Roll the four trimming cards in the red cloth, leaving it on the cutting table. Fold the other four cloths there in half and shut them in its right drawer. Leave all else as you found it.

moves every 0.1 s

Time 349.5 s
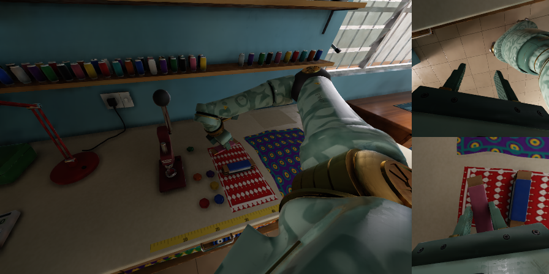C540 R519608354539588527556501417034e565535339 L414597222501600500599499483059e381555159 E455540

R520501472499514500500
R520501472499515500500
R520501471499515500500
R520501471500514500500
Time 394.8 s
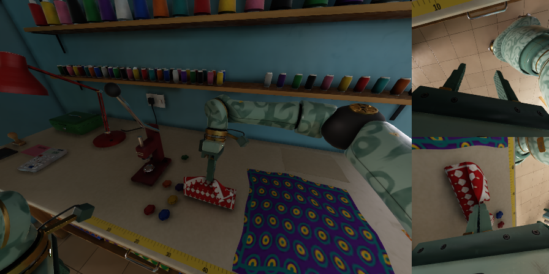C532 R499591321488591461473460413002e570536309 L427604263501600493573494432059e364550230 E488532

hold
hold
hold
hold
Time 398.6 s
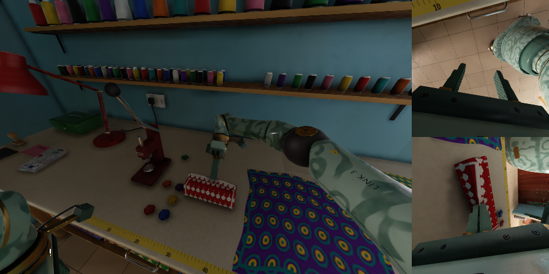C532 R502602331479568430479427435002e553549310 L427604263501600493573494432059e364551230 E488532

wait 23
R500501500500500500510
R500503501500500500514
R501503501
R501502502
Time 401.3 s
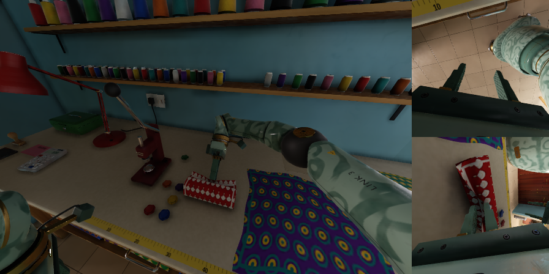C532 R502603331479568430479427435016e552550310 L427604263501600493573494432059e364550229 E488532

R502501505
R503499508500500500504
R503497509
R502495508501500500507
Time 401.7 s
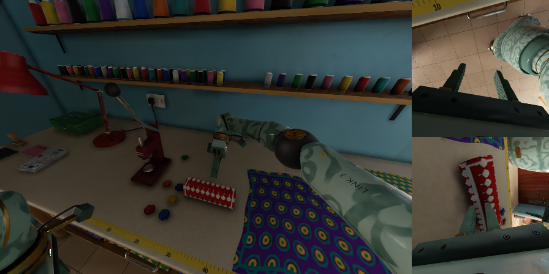C532 R503603334479568430479426435020e547551310 L427604263501600493573494432059e364550230 E488532

R502493505506500498500
R502491503511500497509
R501488501514500496500
R500487499516500496510
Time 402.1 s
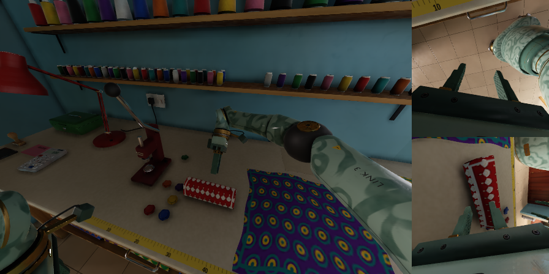C532 R504599336482578440477437426036e554545310 L427604263501600493573494432059e364551229 E488532

R499486497517500495500
R499486495516500495512
R498486493516500496500
R497486491516500496512
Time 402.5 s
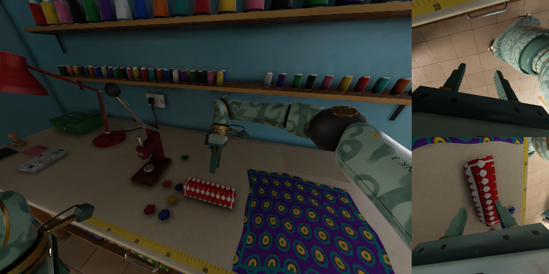C532 R503594334488591461473459413058e565536309 L427604263501600493573494432059e364551229 E488532

R497486490516500495500
R497488491514500495500
R498492494509501497500
hold
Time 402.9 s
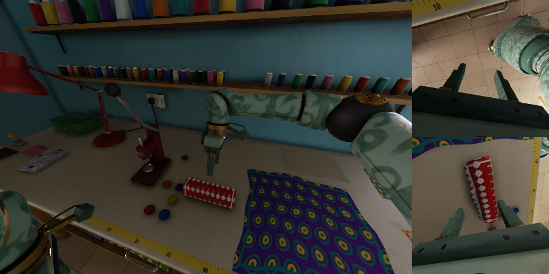C532 R502589331493598480471479407069e569530308 L427604263501600493573494432059e364551230 E488532

hold
hold
E498500
E482501
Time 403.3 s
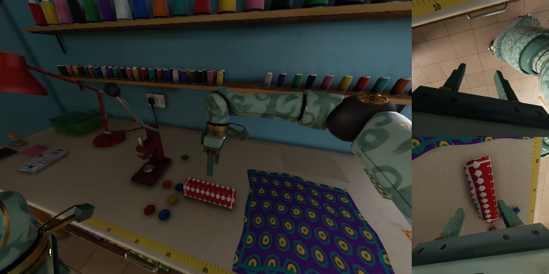C532 R502589331493598480471479407069e569530308 L427604262501600493574494432059e364551229 E488532

E453503
E419506
E392508
E379509
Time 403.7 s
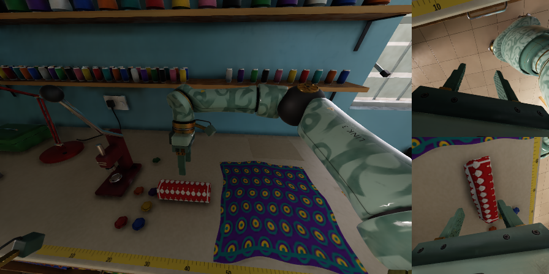C533 R472588328499598479498479402069e543530325 L419603242503600494589494456059e367550192 E472533

E385508
E408506
E443504
hold
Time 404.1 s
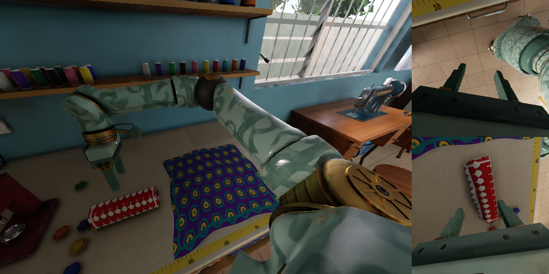C535 R430588309508598481539479410069e497529335 L418603208506600496600494497059e392549142 E447535

hold
hold
hold
hold
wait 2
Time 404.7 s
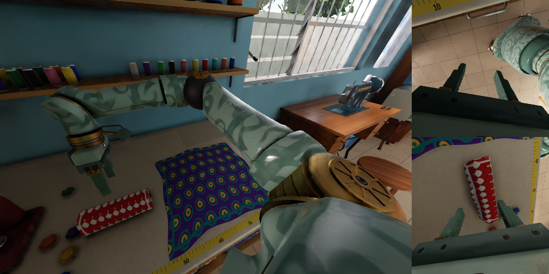C535 R427588306509598481542479412069e493529335 L419603205506600496600494501059e395549138 E445535

B494500495
B484500486
R503498499 B473499477
B463499468
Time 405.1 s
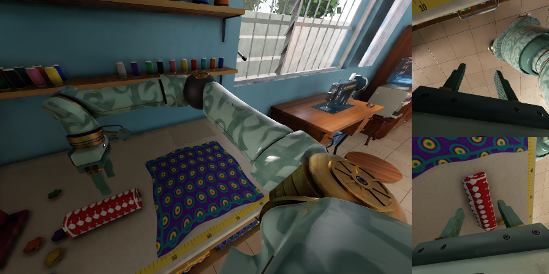C535 R428588306509598481542479412069e490529336 L419603205506600496600494500059e395549137 E445535

B454500460
B447500453
B441500448
B436500444
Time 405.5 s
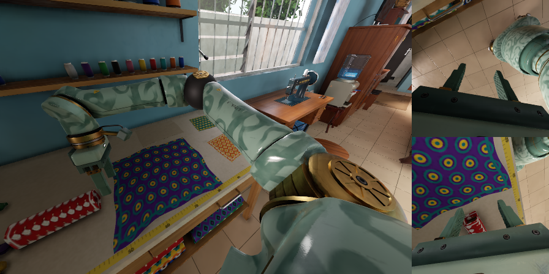C535 R428588306509598481542479412069e493529335 L419603205506600496600494500059e395549138 E445535

B434501442
B434501442
B436500444
B439500447
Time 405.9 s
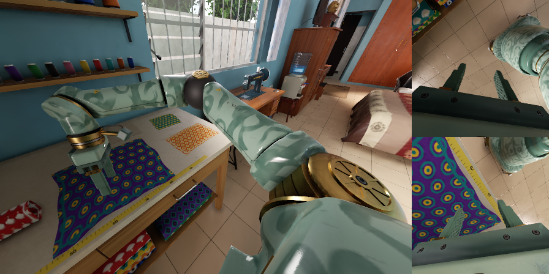C535 R427588306509598481542479412069e487529336 L419603205506600496600494501059e394549137 E445535

B443500451
B451500458
B459500464
B469500473
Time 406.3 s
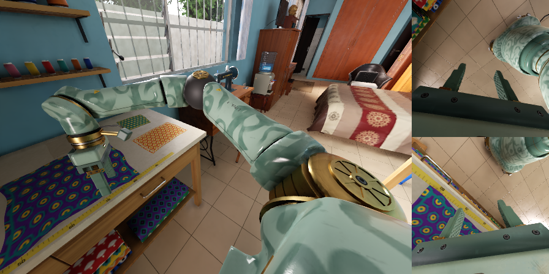C535 R427587306508598481542479412069e490529336 L419602205505600496600495501059e394549138 E445535

B480499483
B491499492
hold
hold
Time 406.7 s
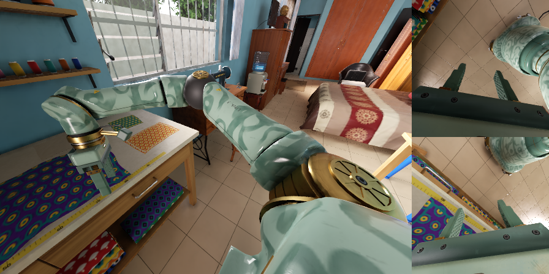C535 R427588306509598481542479412069e493529335 L419603205506600496600494501059e395549138 E445535

hold
hold
hold
hold
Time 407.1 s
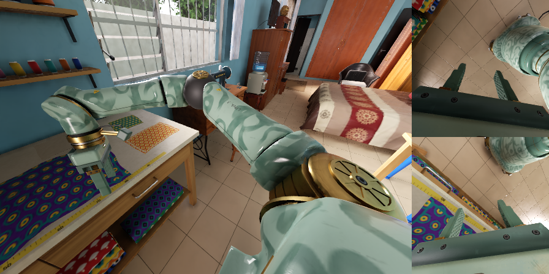C535 R427588306509598481542479412069e493529335 L419603205506600496600494501059e395549138 E445535

E505500
E526500
E558500
E591500
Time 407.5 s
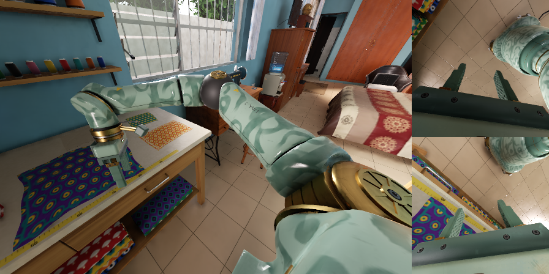C535 R440588315506598480529479407069e509529335 L417603216505600495599494486059e384549153 E453535

E615500
E624500
E615500
E590500
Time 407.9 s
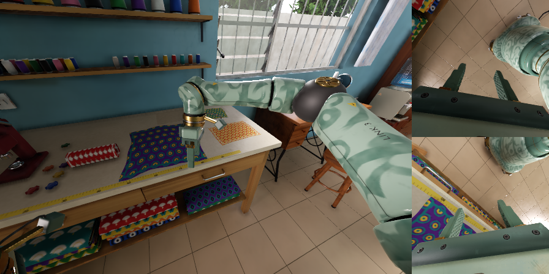C535 R492588331495598480480479404069e561529315 L423603256502600493580494440059e364549217 E482535

E554500
hold
hold
hold
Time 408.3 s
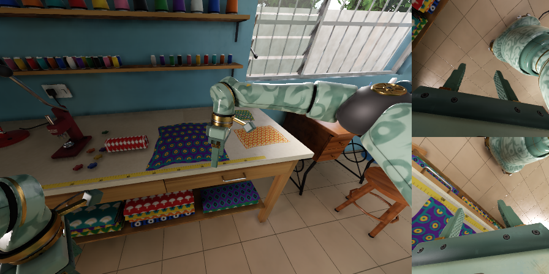C535 R506588331493598481467479408069e572529305 L428603265501600493571494430059e364549235 E490535

hold
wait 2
R515506494505495500494
R530513489511490499487
R537516486513489499500
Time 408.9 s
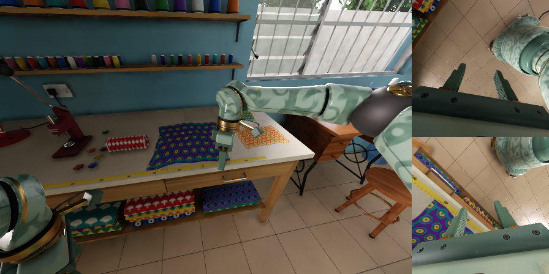C535 R512591329494599488474487404056e580529303 L428603265501600493571494430059e364549235 E490535

R535515486513489498494
R534515487513488498500
R534515487512488498493
R535515486512489499500
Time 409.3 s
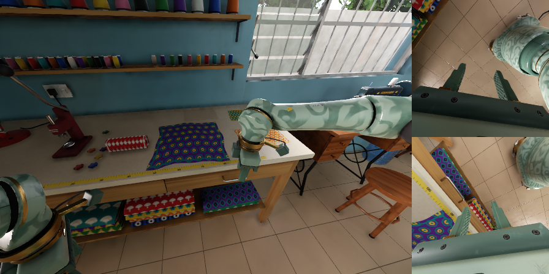C535 R527598323497600507491507401044e597531296 L428603265501600493571494430059e364549235 E490535

R532514487511490499500
R519508492507494499500
R506502497
hold
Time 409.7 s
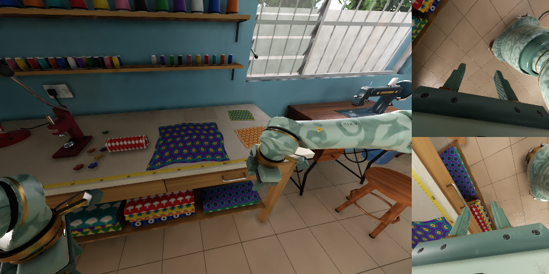C535 R536601320496598518501518402043e606533289 L428602265501600493571494430059e364549235 E490535

hold
hold
R499500499
R496502498499500502500
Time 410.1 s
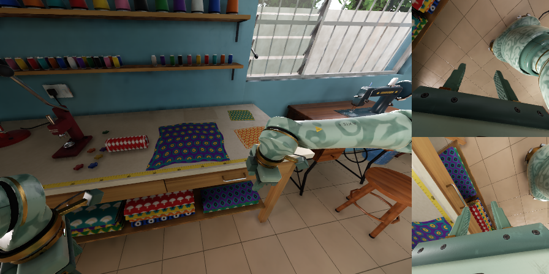C535 R536601320496598517501517402043e606533290 L428602265501600493571494430059e364549235 E490535

R493505497498500504500e499502501
R489508495497500506500e500503501
R484510494496501508500e500506502
R481511492495502511500e498506502
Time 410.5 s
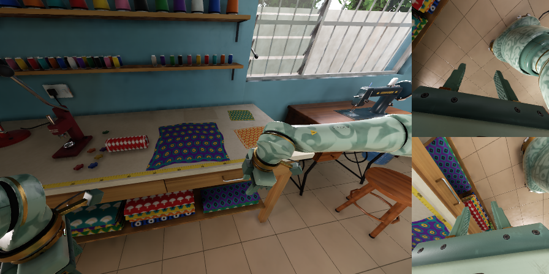C535 R530606317486598512498512401043e606535290 L428603265501600493571494430059e364549235 E490535

R477513489494502513500e499508502
R473513487493503515500e500511502
R470513486492505517500e500513502
R468511485490507519500e499514502
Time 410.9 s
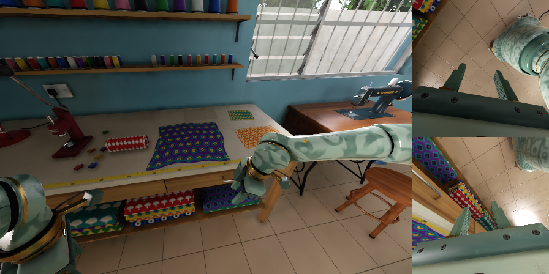C535 R518611312464593503491499400043e605539292 L428603265501600493571494430059e364549235 E490535

R465510484488509522500e500516501
R464507485487511523500e500517501
R464503486486514524500e500518500
R465500488484516525500e500519500
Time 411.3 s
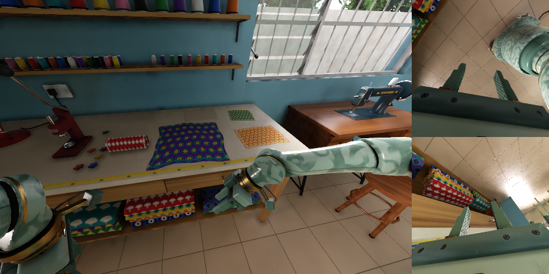C535 R502614305435576494477473406043e604546292 L428603265501600493571494430059e364549235 E490535

R467497492483518525500e500520499
R471496497482520525500e499521499
R475494502481523526500e500521498
R482494508480525525500e500523497
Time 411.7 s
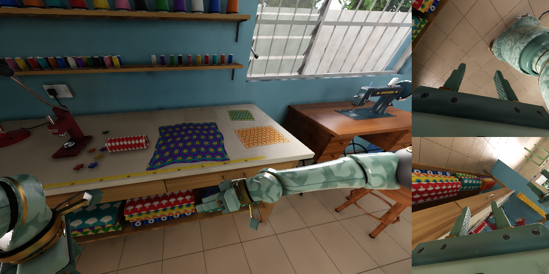C535 R491612305414550500467443424043e604554292 L428602265501600493571494430059e364549235 E490535

R488495514480526524500e500523495
R496498518481528523500e499523495
R504502521482529522500e500522494
R513507524483529520500e500522493
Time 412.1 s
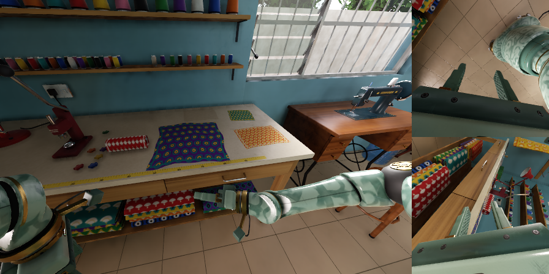C535 R489612312406523527468414460043e603564291 L428603265501600493571494430059e364549235 E490535

R520510523485529518500e500521493
R526514521487529517500e500521492
R531518518488529515500e499520492
R535519514490528513500e499519491
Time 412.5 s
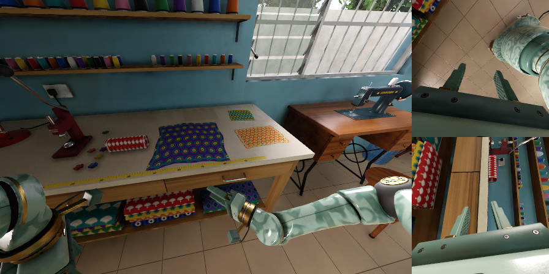C535 R501619322424510565482402494043e603572287 L428603265501600493571494430059e364549235 E490535

R538521510492527510500e500519491
R539520505494525508500e500517491
R538520501495523506500e500516491
R536518497497521505500e499515491
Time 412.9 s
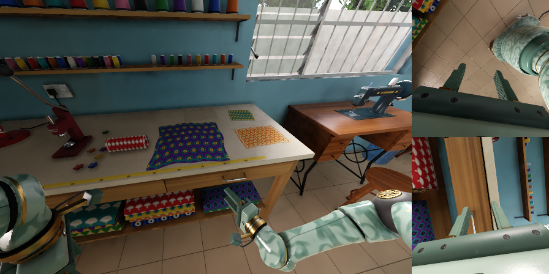C535 R517627324450510586493400507043e604579283 L428602265501600493571494430059e364549235 E490535

R534516494498519504500e499514491
R531513493499516502500e500511492
R528511492500514501500e500510492
R524508491501512500500e499509493
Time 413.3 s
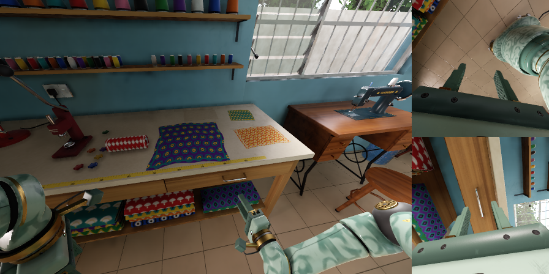C535 R530633321470509595498400509043e604584280 L428602265501600493571494430059e364549235 E490535

R519506491501510500500e499508494
R514505493500508500500e500506495
R510504495500505499500e500504497
R507502496501503499500e500502498
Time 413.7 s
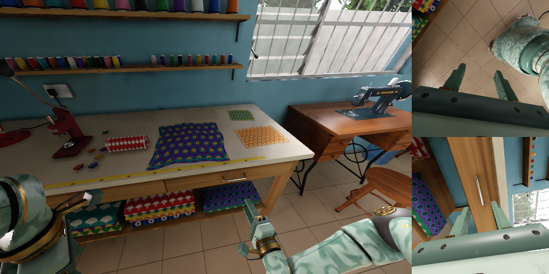C535 R536635319480509598498400509043e604586278 L428603265501600493571494430059e364549235 E490535

hold
hold
hold
R497501516500500500497
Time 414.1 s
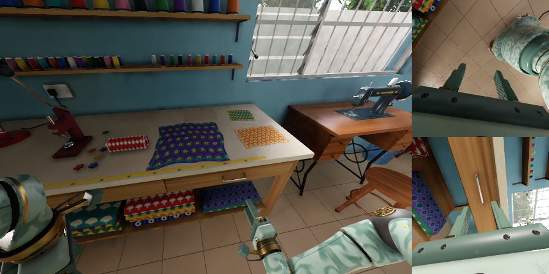C535 R536636319481509598498400509043e603587278 L428603265501600493571494430059e364549235 E490535

R495503532
R494504538499500500496
R494504537499501501495e487494516
R494504536e486494517
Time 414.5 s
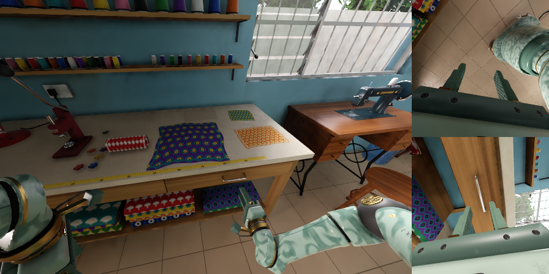C535 R533637336481508598499400508035e599585283 L428603265501600493571494430059e364549235 E490535

R495504533
R496502527
R496500521
R497500517
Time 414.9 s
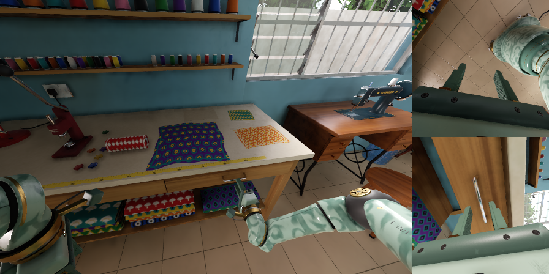C535 R532638346482509598499400508035e594583288 L428602265501600493571494430059e364549235 E490535

R497500516500500500496
R497500516
R497500515e492495507
R498499509
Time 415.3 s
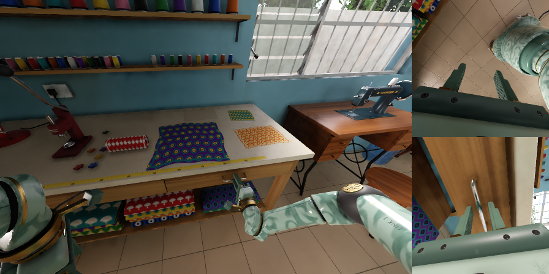C535 R530639354481508598499400508031e591583290 L428603265501600493571494430059e364549235 E490535

hold
hold
R501499499499500500468
hold
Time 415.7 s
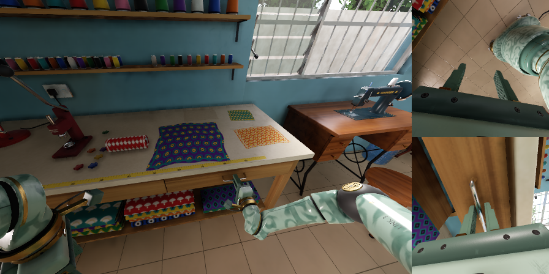C535 R530639354481510598499400510008e591582291 L428603265501600493571494430059e364549235 E490535

hold
R500499500
R500499500501500500500
hold
hold
R500499500500500500500
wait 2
R500499499
R501499498
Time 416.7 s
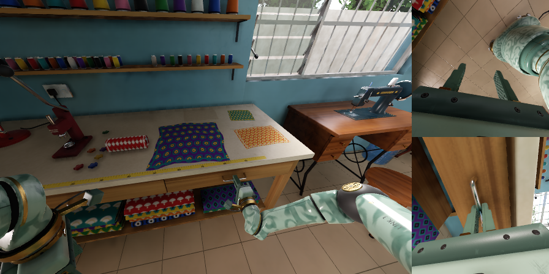C535 R530639354481509598498400509009e590582291 L428603265501600493571494430059e364549235 E490535

R501499496
R501499493
R502499491
R502499487
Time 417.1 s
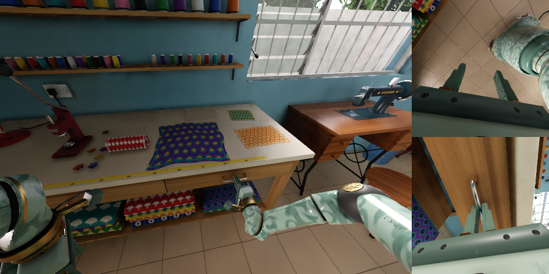C535 R530639353482509598498400509009e591582290 L428603265501600493571494430059e364549234 E490535

R502499484
R503499483
R503499481
R504499478
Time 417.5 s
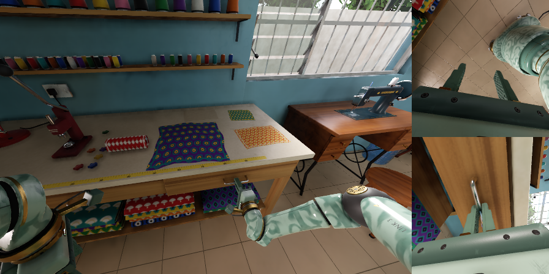C535 R531639349482509598498400509009e593583288 L428603265501600493571494430059e364549234 E490535

R504499480
hold
hold
hold
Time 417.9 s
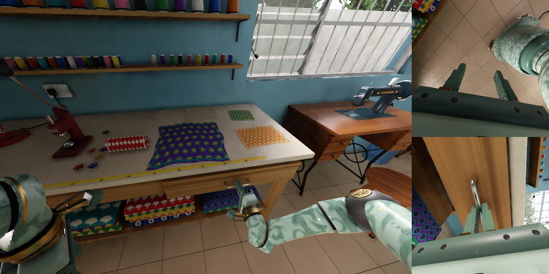C535 R532639345482509598498400509009e595584287 L428603265501600493571494430059e364549234 E490535

R502500490
R503500483
R505500476
R506500472
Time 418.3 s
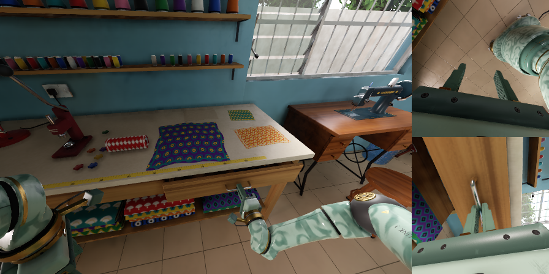C535 R533639340482509598499400509009e596585285 L428603265501600493571494430059e364549234 E490535

R506500471
R506500470
R506500470
R506500471
